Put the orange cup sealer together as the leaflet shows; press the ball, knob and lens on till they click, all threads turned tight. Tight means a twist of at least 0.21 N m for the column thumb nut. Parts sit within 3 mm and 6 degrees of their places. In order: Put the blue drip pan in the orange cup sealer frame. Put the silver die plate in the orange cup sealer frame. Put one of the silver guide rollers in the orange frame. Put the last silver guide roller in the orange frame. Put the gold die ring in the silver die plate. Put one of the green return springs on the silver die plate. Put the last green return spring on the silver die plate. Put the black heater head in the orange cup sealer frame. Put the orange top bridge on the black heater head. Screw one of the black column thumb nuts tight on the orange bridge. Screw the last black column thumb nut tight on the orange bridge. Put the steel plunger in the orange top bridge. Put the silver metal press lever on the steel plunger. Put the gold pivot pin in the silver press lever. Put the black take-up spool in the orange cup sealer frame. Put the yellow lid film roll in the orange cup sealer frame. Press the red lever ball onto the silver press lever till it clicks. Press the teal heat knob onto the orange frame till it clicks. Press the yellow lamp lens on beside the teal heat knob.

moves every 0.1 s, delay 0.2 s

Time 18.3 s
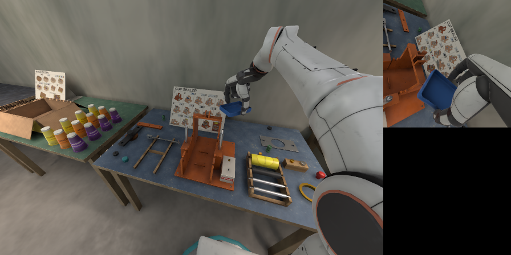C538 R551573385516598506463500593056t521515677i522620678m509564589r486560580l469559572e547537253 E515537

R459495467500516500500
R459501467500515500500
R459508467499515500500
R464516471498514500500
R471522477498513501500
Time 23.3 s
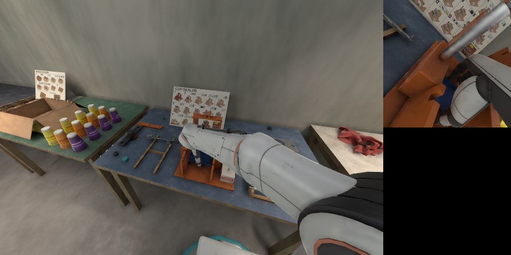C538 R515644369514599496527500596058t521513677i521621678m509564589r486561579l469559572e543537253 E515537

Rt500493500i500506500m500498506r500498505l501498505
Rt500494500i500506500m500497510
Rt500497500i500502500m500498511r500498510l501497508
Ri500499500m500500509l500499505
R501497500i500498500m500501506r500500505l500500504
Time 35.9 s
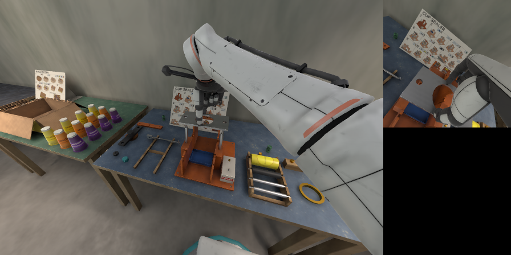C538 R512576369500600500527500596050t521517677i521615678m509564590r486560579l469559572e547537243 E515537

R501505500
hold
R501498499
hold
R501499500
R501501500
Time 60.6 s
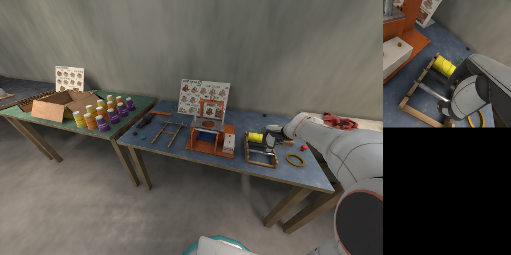C538 R603631373501600505527495596020t521538676i522596678m509562605r486557594l470556585e550537251 E515537

R499500499
R498500499
hold
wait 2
R500505501t500503500i499496500
R500511503i500491500
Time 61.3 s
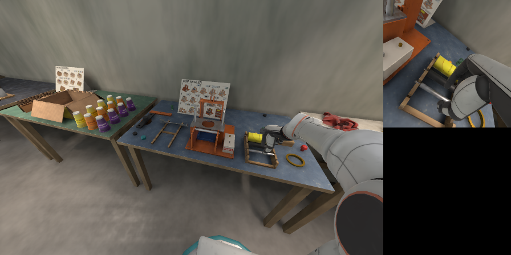C538 R602631373501600505527495596020t521538676i522596678m509562605r486557594l470556585e550537251 E515537

R500515504t500503500i500496500
R500515503500501499500t500503500i500495500
R499513502i500497500
R499511502t500503500
R500508501t500503500i500498500
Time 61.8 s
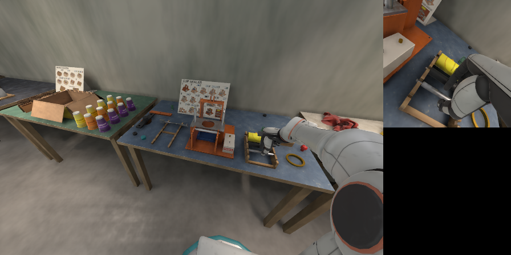C538 R602637375501600505527495596013t521542676i522590678m509562605r486557594l470556585e551537254 E515537

R500506501t500500501i500499500
R500502500t500502500i501496499r500500499l500500499
Rt500501500i500499500l500499500
Rt500503499i500498499l501500500
Rt499501500i499502500l500500501
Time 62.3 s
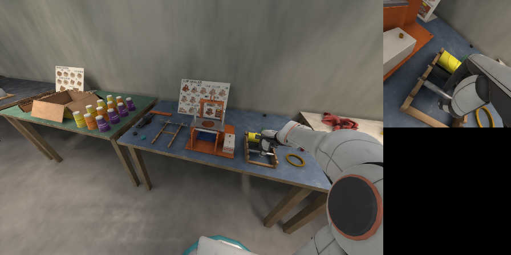C538 R602642376502600505528495596008t522544677i522586678m509562605r486557594l470556585e552538256 E515537

Rt500502500i500499500
Rt500503501i500498501
Rt500504500
Rt500505500i500496500l501500500
Rt500501500i500499500
Rt500505498i501495498m500500499r500500499l500500499
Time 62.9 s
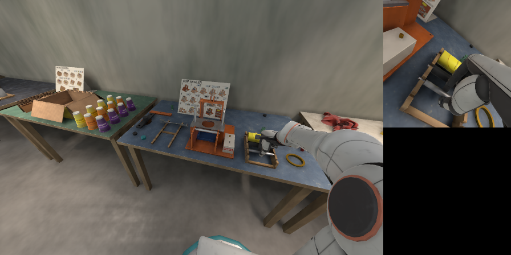C538 R602641376502600505528495596002t521549677i522583679m509562605r486557593l470555585e552538256 E515537

Rt501510497i502490497m500500496r500500496l500500496
Rt501513496i502488496m500500495r500500496l501500496
Rm500500495r500500496l501501496
R500497500t501513496m500500496r500500496l501501496
R500493500m500500496r500500496
R500486499m500500496r500501496l501501497
R500481500m500500496r500501496l500501497
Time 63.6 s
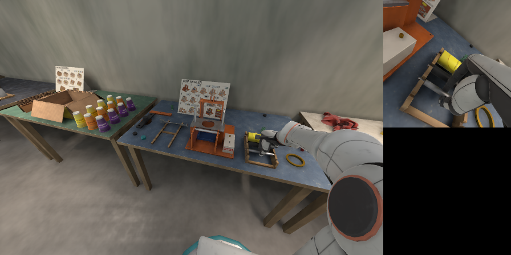C538 R602641376502600505528495596001t522550676i523582678m509562599r486557588l470556579e552538256 E515537

R499480500i502488496m500500496r499501496l500501497
R497481501501500500500m500500496r499501497l500501497
R493482502m500500496r499501497
R489482505502500500500m500501497r500502498l500501498
R486482506503500499500
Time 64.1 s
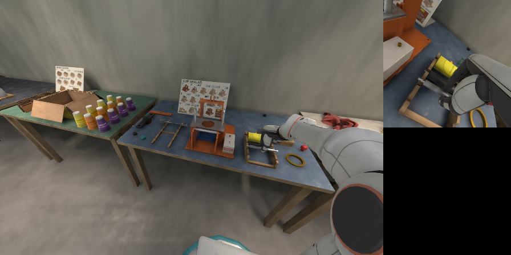C538 R601632376502600506528494596001t522550676i523582678m509563592r486558581l470558574e550537252 E515537

R484480506503500499500
R479475506504500499500r499502499
R476472507505500499500
R471467507506499499500
R468464508506499498500
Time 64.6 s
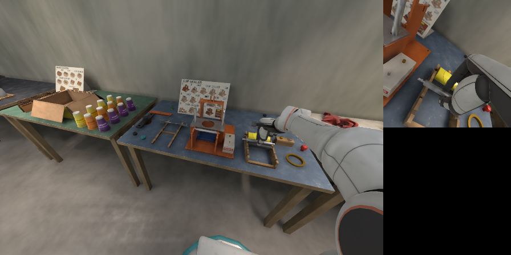C538 R592620380504599512528487595001t522550676i523582678m509564590r486561579l469559572e547537246 E515537

R465462509507500498500
R462462510508500498500
R461463510508500498500
R460465512508500498500
R461468515508500499500
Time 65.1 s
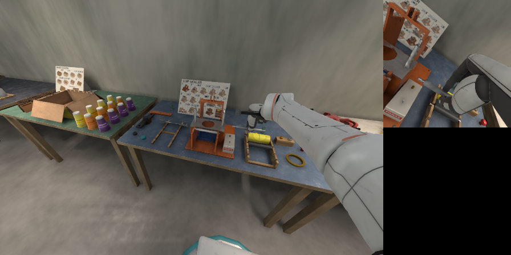C538 R576603385507597523527476593001t522550676i523582678m509564590r485561579l469559572e545537238 E515537

R460472518508499499500
R459474522509499498500
R459479525509500498500
R462484528508500499500
R465487531507499499500
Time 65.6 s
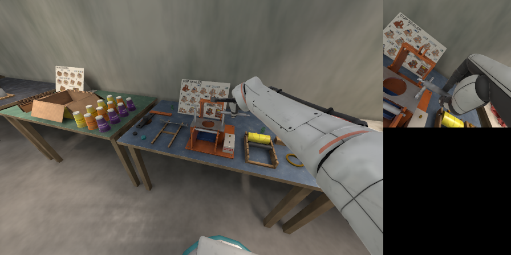C538 R554585395512592538525461588001t521550676i523582678m509564590r485561579l469559572e547537237 E515537

R470491530506499499500
R475494527505500499500
R480497524504500499500
R484498521503499500500
R488500517503499500500
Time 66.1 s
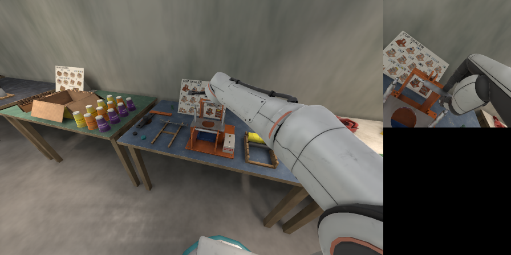C538 R535579412514587547524451584001t521550676i523582678m509564590r485561579l469559572e545537251 E515537

R492503513503500500500
R496510508
R500517503
R502523500
R502527500t502512496
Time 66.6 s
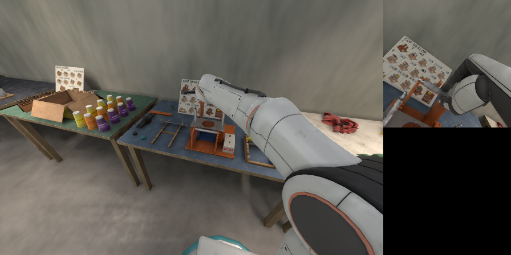C538 R529581421515585550524448582001t521550676i523582678m509564590r485561579l469559572e543538260 E515537

R502530502
R502530503
R502528504
R502524504
R502520505
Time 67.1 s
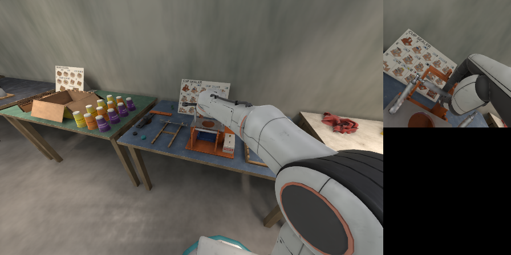C538 R529597422515585550524448582001t522550676i523582678m509564590r485561579l469559572e542539263 E515537

R502515504
R502509502
hold
hold
hold
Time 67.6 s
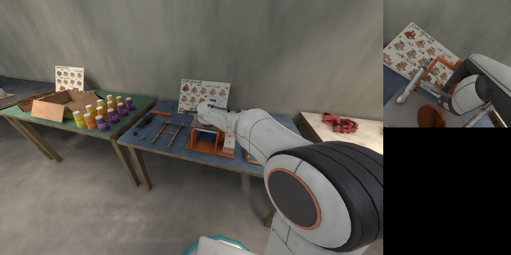C538 R530607425515585550524448582001t522550676i523582678m509564590r485561579l469559572e541540268 E515537

hold
hold
R501498498
hold
hold
R501498499
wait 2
R501499500
R502501501
R502503502
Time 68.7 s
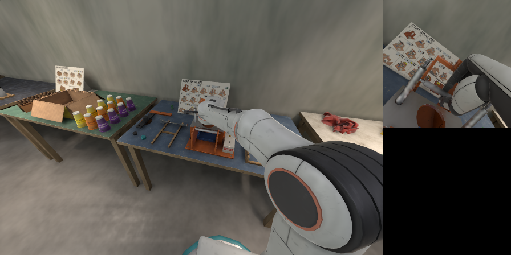C538 R530607425515585550524447582001t522550676i523582678m509564590r485561579l469559572e541540268 E515537

R502503502
R501503503t503512497
R501502503
R502502503501500500500
R502502502
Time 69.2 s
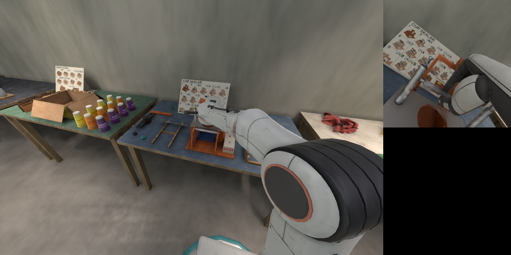C538 R531609427515585550524448582001t522550676i523581678m509564590r485561579l469559572e541540269 E515537

R502503502
R502502503
R502502503
R502502502
R501502501
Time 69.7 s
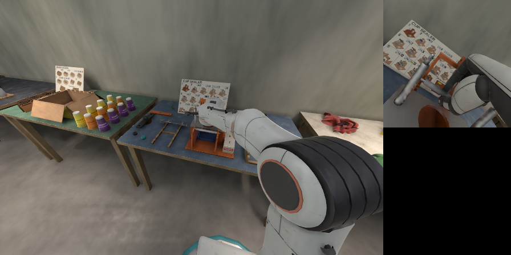C538 R531611429515585551524447581001t523550676i523581678m509564590r485561579l469559572e541541272 E515537

R501502500
R501502500
R501501499
R500501499
R500501498
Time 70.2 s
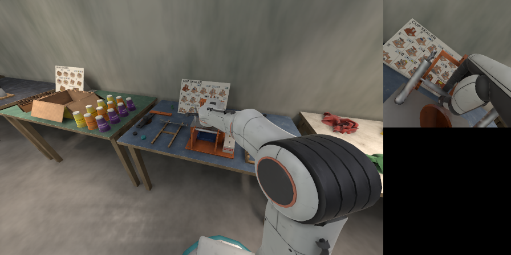C538 R532613430515585551524447581001t523550676i523581678m509564590r485561579l469559572e541542273 E515537

R501502499
R501502499
R501498499
hold
hold
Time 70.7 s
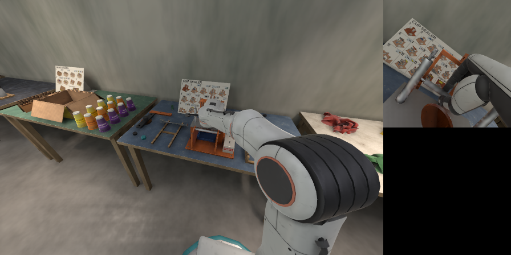C538 R532614430514585551524447581001t523550676i523582678m509564590r485561579l469559572e540542274 E515537

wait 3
Rt500510497i501491497
Rt500504499i500496499
Rt500499500i500501500
Ri500501500
Rt500498500i500501500
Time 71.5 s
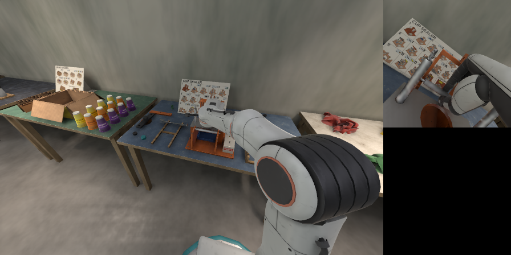C538 R532613430515585551524447581002t522549677i523582678m509564590r485561579l469559572e540542274 E515537

Rt501497500i500502500
hold
hold
R501500499t500498500
hold
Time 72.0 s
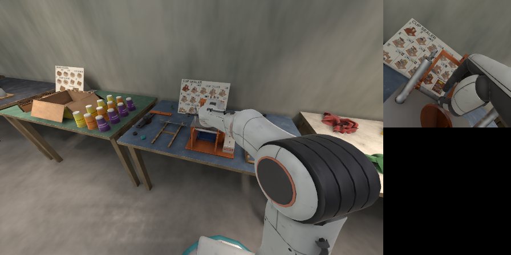C538 R532613430515585551524447581005t523547676i523585678m509564590r485561579l469559572e540542274 E515537

Rt500497501r501500500l499500500
Rt500497501
hold
R500499498
R499494495t500496501r499500500l501500500
R498488492
R498483490t500499500m500499502r499499502l501500502
R499483490t499502500i499501500m500501505r500496505l502497504
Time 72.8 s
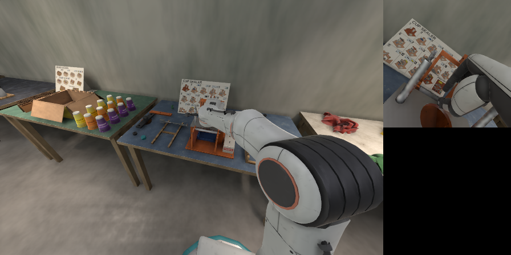C538 R531612429515585551524447581008t523545677i523585678m509564590r486561579l468559572e541541273 E515537

R499489493m500499506r500497509l502497508
Rm499499510r500499506l501499505
Rt499501500m499499508r500500503l500500503
Rm500500507r500500503l500500502
R501498498t499499500i499501500l500500502
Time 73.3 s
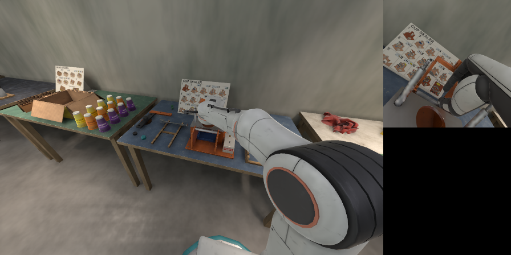C538 R530607426515585551524447581007t522546677i522587678m509562599r486558588l469556579e541540268 E515537

R503492491499501501500t500493500i499507500m500500503r500500503l501500502
R505485483499502501500t500487500i500512500r500500503l501500502
R507479477499503501500t500484500i500516500r500500503l501500502
R508478474498504501500t500483500i500517500l500500502
R509479474497504502500t500483500i499517500l500499502
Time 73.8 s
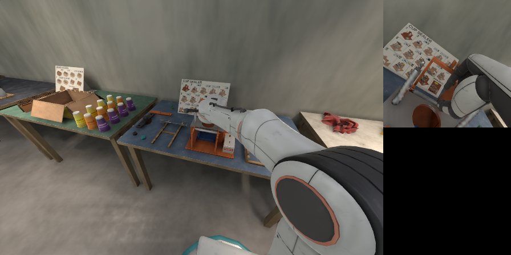C538 R532603421515585550526448581021t521537677i522596678m509562605r486558592l470556583e542539265 E515537

R510481474496504502500t500483500i499517500
R513483474496504502500t500483500i500517500
R514485474497505502500t500486499i500514499
R515487476497505502500
R515489478496505502500i500503500
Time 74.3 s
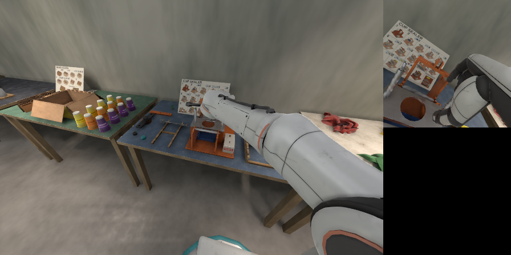C538 R537593407515588545534452581063t521509677i521625678m509562605r486558594l469555585e545537251 E515537

R517492479496505502500t500498500
R519494479496505502500
R522497479496505502500
R526500478496506503500
R533504477495508504500
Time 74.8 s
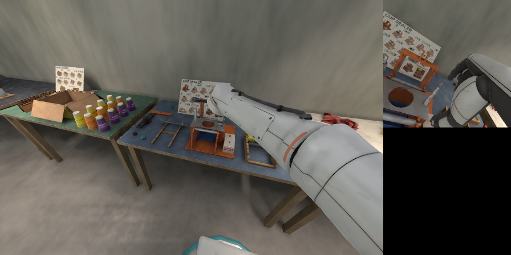C538 R546589395515591539543458580072t521502676i521630678m509562605r486558594l469555585e547537241 E515537

R539509477494509504500
R543514480494510504500
R545517482494510504500
R545520485494510503500
R546522487494510503500
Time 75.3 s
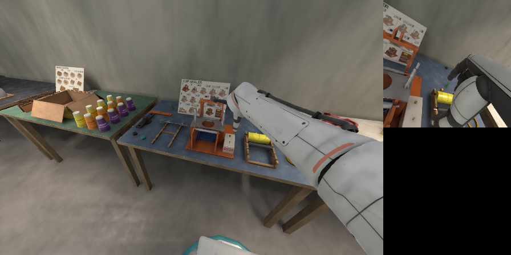C538 R566594383513595528558470576072t521502676i521630678m509562605r486558594l469555585e547537234 E515537

R546523489494509503500
R547523490494509503500
R547523491495509503500
R548523492495509503500
R548523492495509502500
